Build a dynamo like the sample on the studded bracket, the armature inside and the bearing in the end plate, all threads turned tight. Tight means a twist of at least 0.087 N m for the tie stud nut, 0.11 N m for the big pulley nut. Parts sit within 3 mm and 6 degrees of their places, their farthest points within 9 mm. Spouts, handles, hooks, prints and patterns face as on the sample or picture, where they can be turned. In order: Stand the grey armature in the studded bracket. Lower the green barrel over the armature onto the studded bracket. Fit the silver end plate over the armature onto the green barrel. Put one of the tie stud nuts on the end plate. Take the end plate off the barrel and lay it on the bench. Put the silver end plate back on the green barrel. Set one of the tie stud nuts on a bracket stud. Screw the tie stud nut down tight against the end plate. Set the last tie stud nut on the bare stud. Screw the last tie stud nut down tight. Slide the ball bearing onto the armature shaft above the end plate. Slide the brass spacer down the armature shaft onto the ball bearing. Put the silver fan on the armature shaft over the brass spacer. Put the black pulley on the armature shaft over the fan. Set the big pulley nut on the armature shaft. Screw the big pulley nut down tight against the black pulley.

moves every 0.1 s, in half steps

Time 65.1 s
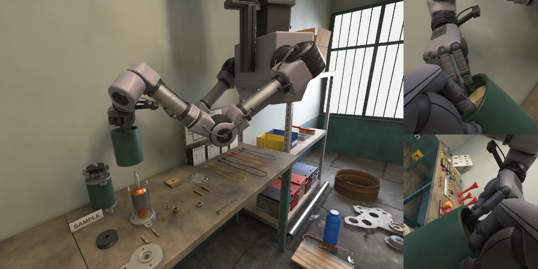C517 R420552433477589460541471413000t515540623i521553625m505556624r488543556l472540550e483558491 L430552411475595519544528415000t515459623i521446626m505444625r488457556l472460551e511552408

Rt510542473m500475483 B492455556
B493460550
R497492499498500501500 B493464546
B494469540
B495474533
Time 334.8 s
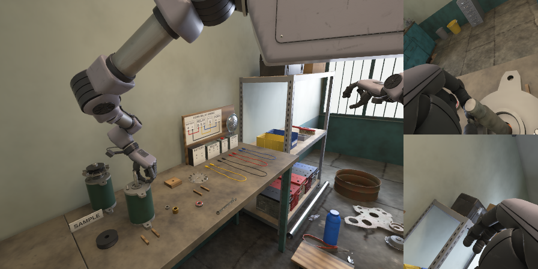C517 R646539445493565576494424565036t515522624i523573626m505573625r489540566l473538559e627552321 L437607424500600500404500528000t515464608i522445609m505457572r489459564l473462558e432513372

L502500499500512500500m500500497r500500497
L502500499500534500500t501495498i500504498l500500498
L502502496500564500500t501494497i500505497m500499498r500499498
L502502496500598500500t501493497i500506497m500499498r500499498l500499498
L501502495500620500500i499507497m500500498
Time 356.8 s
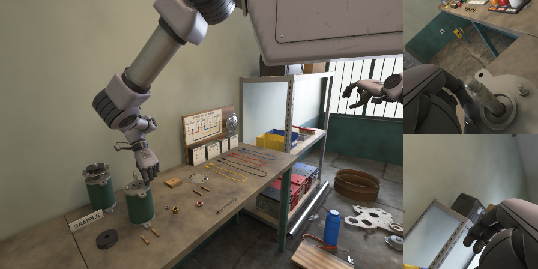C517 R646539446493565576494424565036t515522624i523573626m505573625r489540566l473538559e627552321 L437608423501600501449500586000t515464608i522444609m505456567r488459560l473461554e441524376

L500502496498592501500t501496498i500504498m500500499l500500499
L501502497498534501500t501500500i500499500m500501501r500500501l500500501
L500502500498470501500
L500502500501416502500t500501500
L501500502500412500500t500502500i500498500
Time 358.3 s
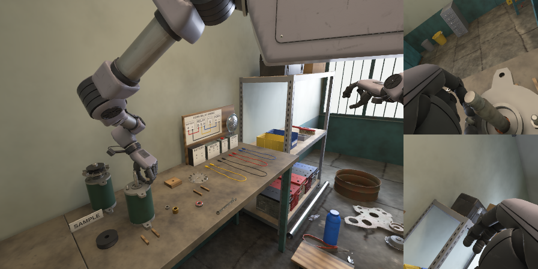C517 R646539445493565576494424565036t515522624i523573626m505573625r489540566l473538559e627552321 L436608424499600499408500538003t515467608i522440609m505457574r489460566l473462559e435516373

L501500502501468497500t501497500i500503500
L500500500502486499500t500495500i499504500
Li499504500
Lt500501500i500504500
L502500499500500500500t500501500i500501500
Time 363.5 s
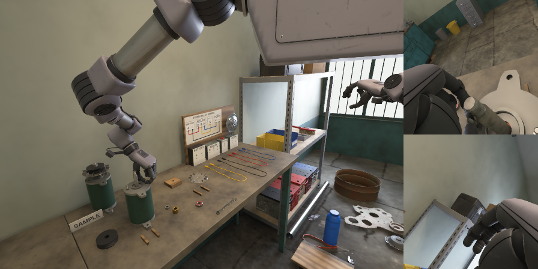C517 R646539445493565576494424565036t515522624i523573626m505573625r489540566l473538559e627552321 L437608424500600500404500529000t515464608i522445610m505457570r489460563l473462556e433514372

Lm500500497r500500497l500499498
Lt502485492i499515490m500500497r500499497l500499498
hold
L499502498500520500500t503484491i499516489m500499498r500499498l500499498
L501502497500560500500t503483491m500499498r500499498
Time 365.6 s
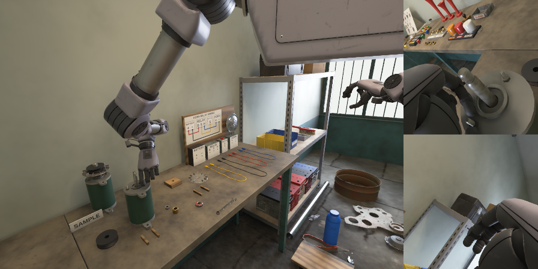C517 R646539445493565576494424565036t515522624i523573626m505573625r489540566l473538559e627552321 L437608423500600500481500598004t515468609i522440610m505457571r489460563l473462557e448530375

Lr500500503
hold
hold
L500500500500482500500
L498500501500458500500
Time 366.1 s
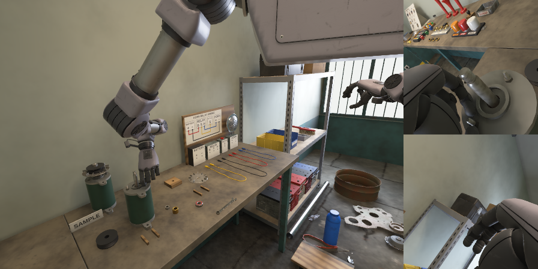C517 R646539445493565576494424565036t515522624i523573626m505573625r489540566l473538559e627552321 L437608423500600500473500596004t516467609i522440610m505457574r489460566l473462559e447530376

L497498502500432500500
L498498504500414500500
L499498503500406500500
L499498503500404500500
L499498503502420499500
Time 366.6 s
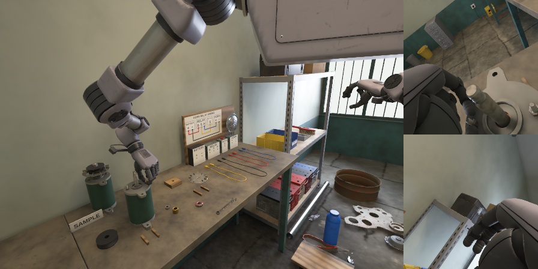C517 R646539445493565576494424565036t515522624i523573626m505573625r489540566l473538559e627552321 L437608424499600499414500551004t516467609i522440610m505457574r489460566l473462559e437519374

L499500503502442499500t500498500i500502500
L501500502502468499500t500495500i500506500
L500500500502488499500
Lt500496500i500506500
Lt500502499
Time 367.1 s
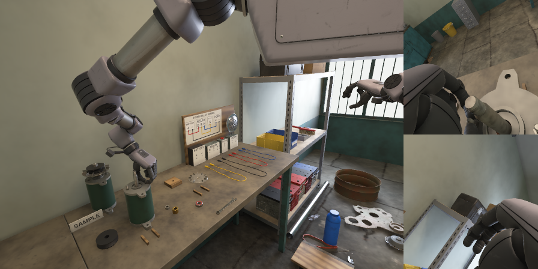C517 R646539445493565576494424565036t515522624i523573626m505573625r489540566l473538559e627552321 L437608424500600500405500532000t516464609i522445611m505457574r489460566l473462559e433514372

Lt501497498i500505497m500500499r500500499
Lt501496497m500500498r500500498l500500499
hold
Lm500500498r500500498l500500498
Lt501495497i500505496m500500498l500500498
Lt501494497i500506496m500500498r500500498
L500500500500504500500t501492497i500508496l500500499
L499500498500526500500
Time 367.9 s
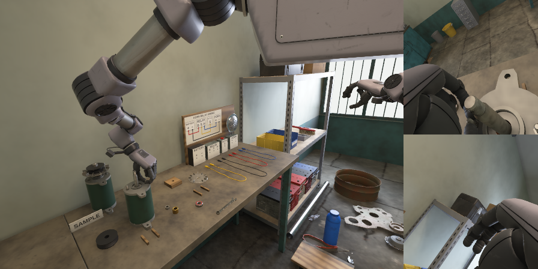C517 R646539445493565576494424565036t515522624i523573626m505573625r489540566l473538559e627552321 L437608424500600500406500534000t516464608i522445610m505457570r489460562l473462556e433514372

L501500497500548500500t501491496i499509495m500500499r500499499l500500499
L501500497498562501500
L501500497498564501500t501490495i499510493m500499498r500499499
L501500497500562500500
L501500497500562500500t502489494i499511492r500500499l500499499
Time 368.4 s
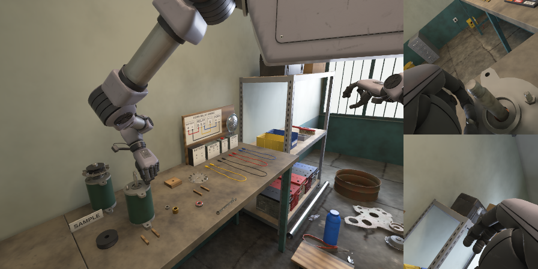C517 R646539446493565576494424565036t515522624i523573626m505573625r489540566l473538559e627552321 L437608423500600500433500575000t515464609i522445610m505456568r488459561l473462555e440522375

L501502497500564500500
L501500497498560501500t502491495i499509494m500500499
L499500498498538501500t501497499i500503499m500500499l500501500
Lt499500500i500499500m500500501r500500501l500501501
Lt499501500m500500501
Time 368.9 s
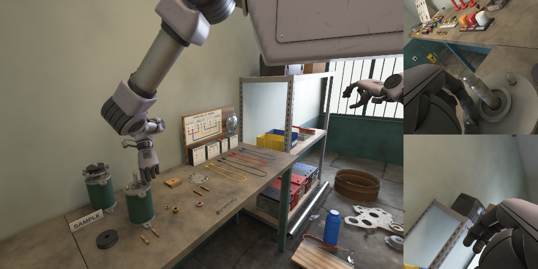C517 R646539445493565576494424565036t515522624i523573626m505573625r489540566l473538559e627552321 L437608423500600500468500595000t515465609i522445610m505456567r488459560l473462555e446528376

Lt500501500i500498500
Lt500502500
Lt500503500i500496500m500500502r500500501l500500501
Lt500502500m500501504r500501503l500500503
Lm500501504r500501504
Lt501500500m500500503l500500502
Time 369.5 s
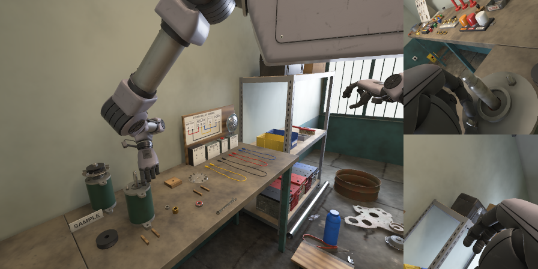C517 R646539445493565576494424565036t515522624i523573626m505573625r489540566l473538559e627552321 L437608423500600500468500595004t515467609i522441610m505457572r489460564l473462558e446528376

Lm500500502r500500502l500500501
hold
Lm500500501l500500501
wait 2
L500500500500484500500
L500500500502466499500
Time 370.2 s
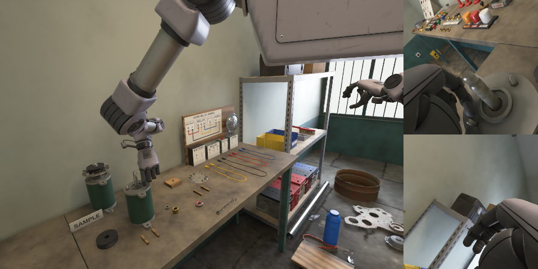C517 R646539445493565576494424565036t515522624i523573626m505573625r489540566l473538559e627552321 L437608423500600500461500592004t516467609i522440610m505456574r489460566l473462559e445528376

L498500501502440499500
L498500504500422500500
L498500504500412500500
L499500503502410499500
L498500501501408497500
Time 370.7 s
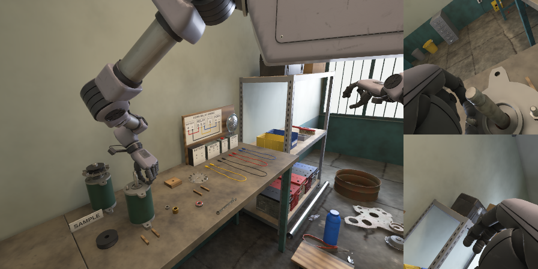C517 R646539445493565576494424565036t515522624i523573626m505573625r489540566l473538559e627552321 L437608424499600500411499545004t516467609i522440610m505456574r489460566l473462559e436518374

L499498503501410497500
L498498504502426499500
L498498501502448499500t500498500i500502500
L500500500502474499500t500495500i500505500
Li500505500
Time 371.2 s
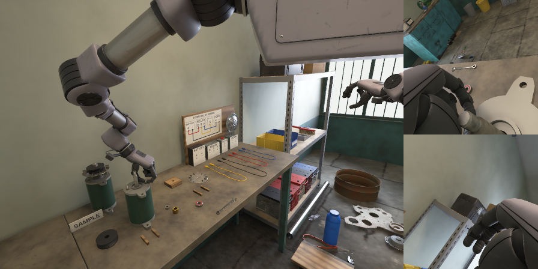C517 R646539445493565576494424565036t515522624i523573626m505573625r489540566l473538559e627552321 L436608424500600500400500499000t516464609i522444610m505456574r489460566l473462559e428507369

L500502500500498500500t500496500i500506500
Lt500501500i500503500
Lt501493496i499508495m500500499r500500499l500500499
L500502500t503485491i499514489m500500497r500500497l500500497
Lt504479487i499519485
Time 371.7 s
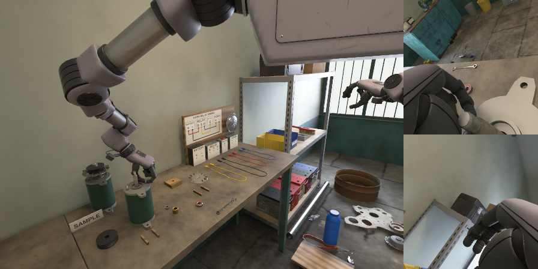C517 R646539445493565576494424565036t515522624i523573626m505573625r489540566l473538559e627552321 L436608424500600500400500498000t515464609i522445610m505456572r489460564l473462557e428507369

L500500500t504481488i499517486m500500497r500500497l500500498
Lt502486492i499513490m500500497r500500497l500500498
Lt501490495i499509494m500500497l500500498
Lm500500497r500500497l500500498
Lm500500497l500499498
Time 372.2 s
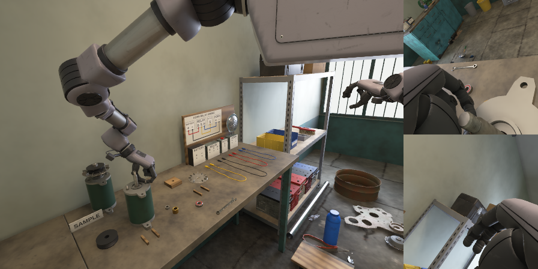C517 R646539445493565576494424565036t515522624i523573626m505573625r489540566l473538559e627552321 L436608424500600500400500498000t515464609i522445610m505456567r489460559l473462554e428507369

L500500500500504500500m500500497r500499497l500499498
L502500499500526500500
L502500499500548500500m500500497r500499498l500499498
L502500499500560500500
L502500499500564500500t502488493i499511492m500499498r500499499
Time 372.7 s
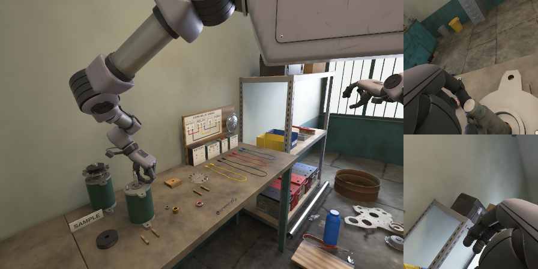C517 R646539445493565576494424565036t515522624i523573626m505573625r489540566l473538559e627552321 L437608424500600500405500532000t515464609i522445610m505456563r488458556l472460552e432513371

L501500497500564500500t502486492i499513491l500499499
L501500497500564500500t503484491i499515490
L501500497500564500500t503485491i499514490r500499499
L501500497498560501500t501490495i499509494
L501500497498538501500t501497498i500503498
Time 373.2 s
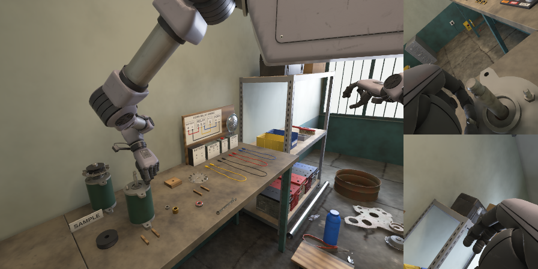C517 R646539445493565576494424565036t515522624i523573626m505573625r489540566l473538559e627552321 L437608423500600500435500576000t516464609i522445610m505455562r488457555l472459551e440522375

Lt499500500i500499500r500501501
Lt500501500
L500500500500500500500t500501500
Lt500502500i500498500
Lt500503500i500496500
Li500496500m500501505r500501504l500502504
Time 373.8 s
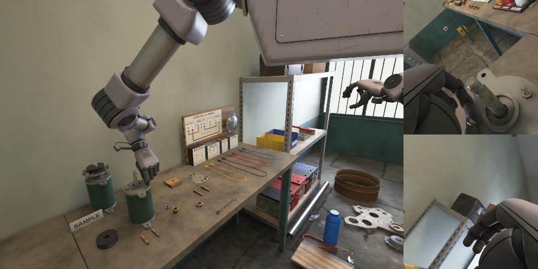C517 R646539445493565576494424565036t515522624i523573626m505573625r489540566l473538559e627552321 L437608423500600500437500578002t515467609i522443610m505455562r488458556l472459551e441523376

Lt500501500m500501506r500501505l500501504
Lm500499507r500501505l500501504
Lt500499499m500500506r500501505l500501504
Lm500500505r500501505l500501504
Ll500501503
